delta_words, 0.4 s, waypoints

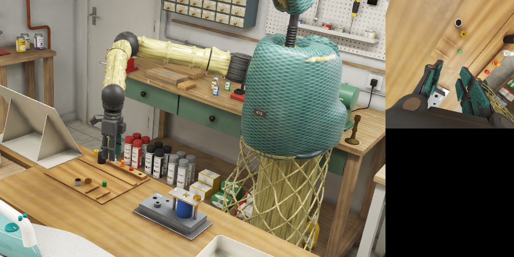R -229 859 1707, 0 100 0, 32 0 95, 40. Camera 1042, 4 39 92, 100 -9 0

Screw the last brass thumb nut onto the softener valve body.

R left 70 down 8 away 42 ccw 28
